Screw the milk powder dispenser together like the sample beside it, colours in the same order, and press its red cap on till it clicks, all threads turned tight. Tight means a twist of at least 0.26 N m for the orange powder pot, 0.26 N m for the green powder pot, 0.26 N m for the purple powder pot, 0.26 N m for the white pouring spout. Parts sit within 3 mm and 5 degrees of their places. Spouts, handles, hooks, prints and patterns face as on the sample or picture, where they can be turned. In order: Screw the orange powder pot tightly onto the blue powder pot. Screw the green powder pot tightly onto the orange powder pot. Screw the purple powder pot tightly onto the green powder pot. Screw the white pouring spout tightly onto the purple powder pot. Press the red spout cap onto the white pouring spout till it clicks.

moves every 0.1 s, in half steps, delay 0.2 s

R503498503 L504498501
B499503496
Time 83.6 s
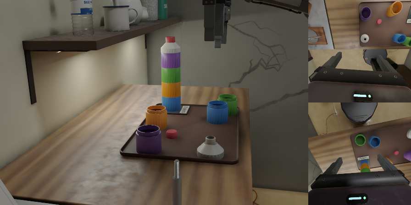C516 R557536549500600500467500406110e645505558 L535519448500600500533500594110e581408405

B497512487
B494523474
R502498494 B491534462
B489542453
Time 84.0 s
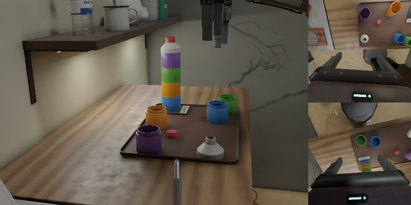C516 R558536550500600500464500407110e645505556 L534518449500600500536500593110e580408404

L501500493 B488547447
B488550444
B488549445
B489545449
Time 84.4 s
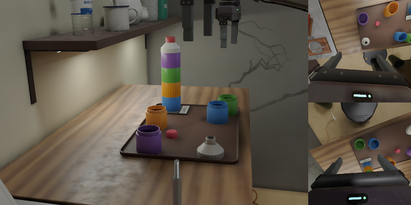C516 R564535544500600500451500413110e651505541 L525519449500600500549500587110e565408399

B491539455
B493531464
B495521476
B497509490
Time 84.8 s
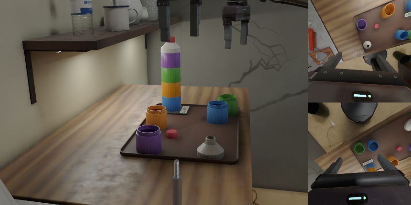C516 R569535540500600500438500421110e654505522 L516519451500600500562500579110e547408397

hold
hold
hold
hold
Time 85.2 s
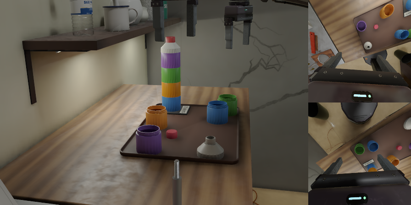C516 R570535539500600500436500423110e655505517 L514519452500600500564500577110e542407396

hold
hold
hold
hold
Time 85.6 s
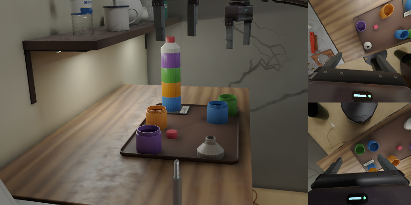C516 R570535539500600500436500423110e655505517 L514519452500600500564500577110e543408396

hold
hold
R503504500 L503504500
R501514498e494514501 L501516498e498516506
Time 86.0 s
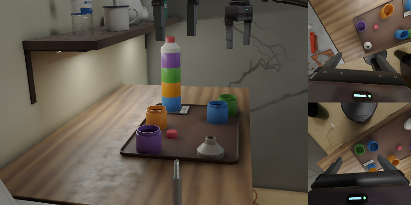C516 R570535539500600500436500423110e655505517 L514519452500600500564500577110e543408396

R501528498e494532501 L501528498e499532504
R503540500e496542502 L504538498e499542504
R503548500e499542502 L504548501e495546506
R504552501e499540502 L504550501e494546508
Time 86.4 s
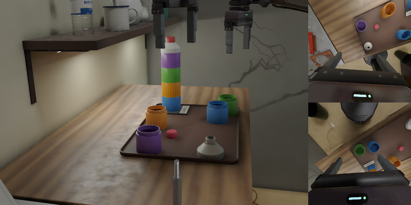C516 R570540539500600500436500423110e655509517 L514524452500600500564500577110e542411396

R504546501e497538500 L503544500e496542507
R503536500e494538501 L503534500e499538504
R503536500e494538501 L503536500e499540504
R503536500e495538503 L503536500e499540504
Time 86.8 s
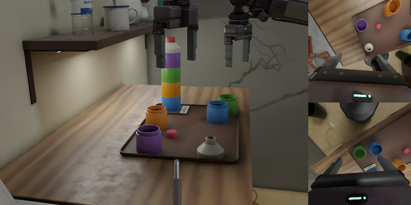C516 R570551539500600500436500423110e655518517 L514534452500600500564500577110e542421396

R503540500e496538502 L503538500e498540506
R502538501e494538501 L503536500e498540506
R503538500e494538501 L503536500e499540504
R503536500e496538502 L503536500e499540504
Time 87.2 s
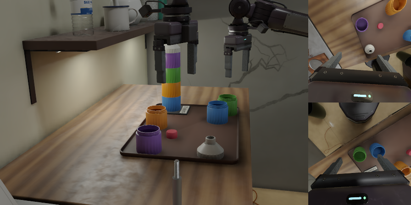C516 R570560539500600500436500423110e655527517 L514543452500600500564500577110e542430396

R504538501e496538502 L503538500e498540506
R504532501e494538501 L503532500e499538504
R503522500e493534502 L504520501e502532501
L504506501
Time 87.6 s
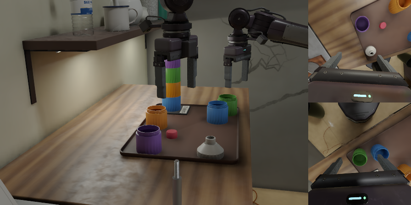C516 R570568539500600500436500423110e655536517 L514552452500600500564500577110e542439396

L503500500
hold
hold
hold
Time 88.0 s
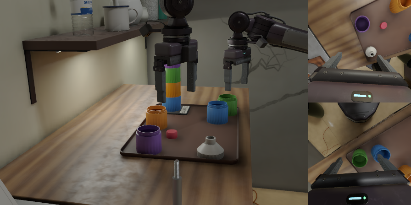C516 R570570539500600500436500423110e655540517 L514553452500600500564500577110e543443396

R503498500500500500470 L503498500
R503498500
hold
hold
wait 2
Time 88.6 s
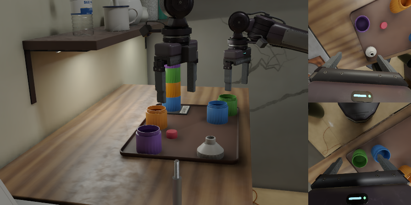C516 R570570539500600500436500423103e655540517 L514554452500600500564500577110e543442396

hold
R504500498504500508500 L503500500503500505500
R504500498510498516500 L502502501508500512500
R507500495520490527500 L503502503518500522500
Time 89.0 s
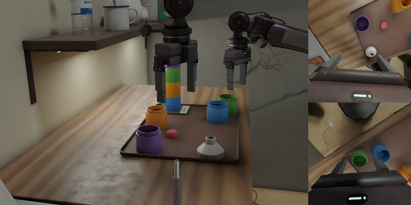C516 R570570539500600500436500423080e655540517 L514554452500600500564500577110e543442396

R506498492526482532500 L503502503523502529500
R506498489521476525500 L504502501521502525500
R502498491514474514500 L502502501515500520500e529554443
R497502495514474509500 L501502506514500517500e527544458
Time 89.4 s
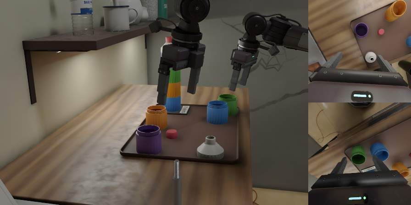C516 R571570537480597514444501417080e667543520 L514555452483598514565500576110e547449383

R495502496512474507500 L502502507513502516500
R499500494511474509500 L505500504512502517500
R502500491515470510500 L505500504513500519500
R497502487527444512500 L503504513518500522500
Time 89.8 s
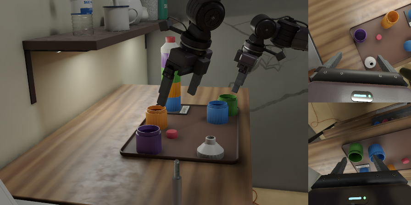C516 R570570536470594518461506408080e673543524 L514555454471593524565500576110e554458373

R491500482538420513500 L498508527521502525496
R489502478541420513500 L494512542514504517500
R490502481538428513500 L491516555505504504500
R491502482535436514500 L487518557497502497500
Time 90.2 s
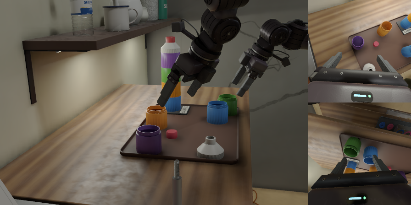C516 R569571533455587521497522403080e681541534 L514556457458584534565501576110e556452373

R494500485531448513500 L486516551492502491495e504680517
R497500487525458510500 L491514552490504487500e494654552
R499500489524462509500 L494510557487504487500e479622576
R499500489525464510500 L495514556487504487496e475594591
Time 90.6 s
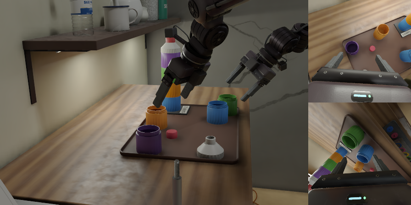C516 R566571529436575517541551424080e684530556 L510561470461586534567501574102e556484372

R497500487531460513500 L491516565486504483500
R494502485538456513500 L486522577481506479500
R493502484543454514500 L486522587479506478495e449520653
R494502485547462513500 L489520589478506479500e444472643
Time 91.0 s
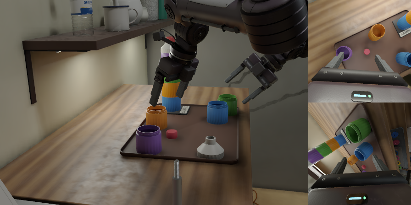C516 R565571526426567512555569452080e683522565 L508564483473593526570500571098e550506391

R498504490549472509500 L485518584480506481500e448442639
R498504490550476508500 L482516576480504483500e465436640
R496504492550482505500 L483516564483504486500e488446635
R496504492553486502500 L488518555486504489500e504454630
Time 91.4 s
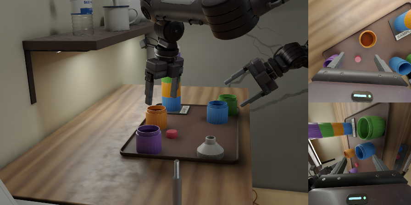C516 R563573524418556513556583495080e678518568 L504570502490599512574500568093e539503423

R495506493560488500500 L490520544489502491497e518464616
R494508492568488496500 L491518529492500494500
R494508492573490493500 L497514513495500496500
R495506491577492488500e433528440 L500506503
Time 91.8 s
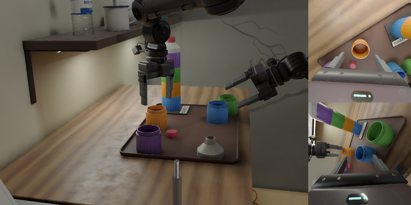C516 R562574522416547526554576536080e667520565 L501575514499600501575500566093e539492450

R493504489577494485500e464546424 L501502496
R496506489576496480500e494558412
R501508493569498479500e510554412
R501506496555500480500e521544421
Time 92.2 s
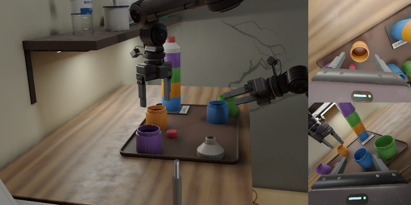C516 R560576520418536544556538574080e654527552 L500576515500600500575500566090e542491457

R501504498538502485500e525532438
R501502498520502491500e518518463
R503500500508500496500
R502498501
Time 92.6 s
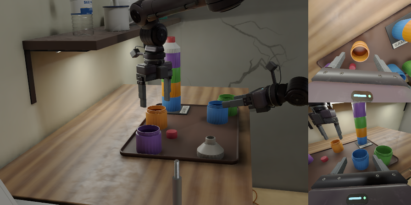C516 R560578519422528556559502581080e657537535 L500576515500600500575500566090e542491457

hold
hold
hold
hold
hold
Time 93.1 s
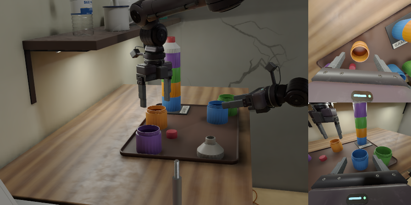C516 R560578519422528556559500581080e658538534 L500576515500600500575500566090e542491457

R504498498 L507496498
R506496499 L508494496
hold
R503498500
hold
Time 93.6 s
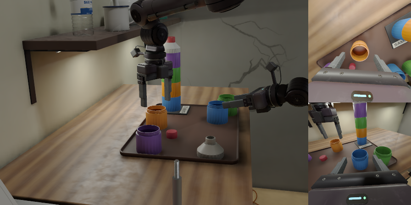C516 R560577519422528556559500581080e658538534 L501576515500600500575500566090e542491456

hold
R496504505e504504495 L506508499
R487512510e505504494 L506520499500500500495
R479522516 L504536498
R472528521 L503546500500500500493
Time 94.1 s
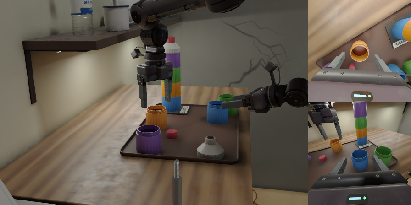C516 R559578520422528556559500581080e659538533 L501578515500600500575500566090e542491456

R470532524 L503542500
R470530524 L506530499
R478522518 L505518497
R487516513 L505508497500500503480
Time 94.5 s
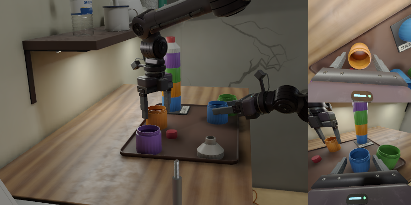C516 R552585525422527557559500581080e657538532 L501587515501600500575500566083e546494462

R494510508
R495506503499500502479 L505496497500500500500
L505496497
R502498501500500500500 L505496497500500500492
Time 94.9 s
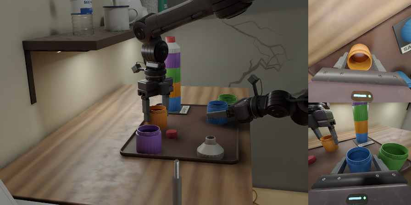C516 R549588527422527556559500581080e655538531 L501589515500600500575500566069e547495462

hold
hold
hold
hold
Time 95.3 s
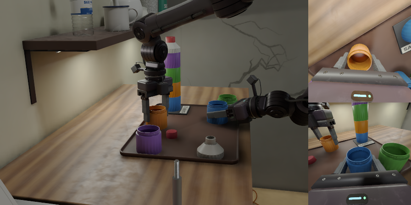C516 R548588527422527556559500581068e655538530 L501589515500600500575500566069e547495463

hold
hold
hold
L508494496
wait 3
R503498500
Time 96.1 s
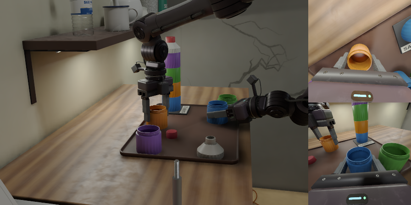C516 R548588527422527556559500581068e655538530 L501589515500600500575500566069e546495462

hold
Le504510501
hold
Le504518493
Le505520491
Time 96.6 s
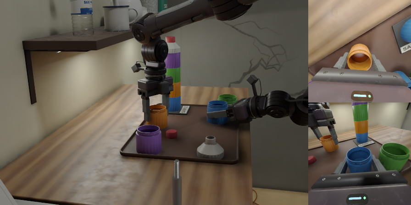C516 R548588527422527556559500581068e655538530 L501589516500600500575500566069e547496462

Le506520492
L506498499e507518495
Le508522494
Le509522492
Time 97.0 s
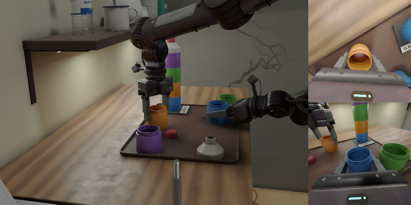C516 R548588527422527556559500581068e655538530 L501589515500600500575500566069e547500459

Le512522495
Le514524496
Le515526497
Le518528497
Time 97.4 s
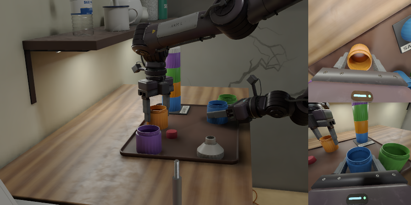C516 R548588527422527556559500581068e655538530 L501589515500600500575500566069e549506456

Le520528498
Le523528498
Le524528499
Le526526500
